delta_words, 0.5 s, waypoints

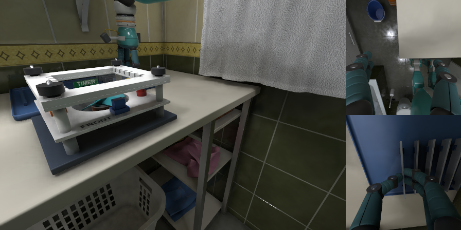R -153 112 572, -5 100 5, -70 -7 71, 0, tips 0 -9 145, 12 8 146, -12 8 146. L -394 -9 -41, 0 100 0, 76 0 65, 126, tips 0 75 145, 12 -74 147, -12 -74 147. Base. Head -40 26. Camera 894, 0 44 90, 100 0 0

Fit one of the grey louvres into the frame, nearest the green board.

R right 3 up 43 near 98 tipaway 8 tipleft 7t500511495i500493497m500493497 B500500500
